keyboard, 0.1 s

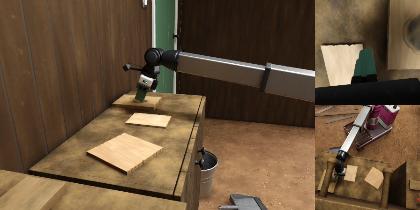R -75 314 983, -36 93 4, 13 1 99, 0. Camera 387, 0 33 94, 100 0 0

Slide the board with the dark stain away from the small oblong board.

> a6 w23 e1
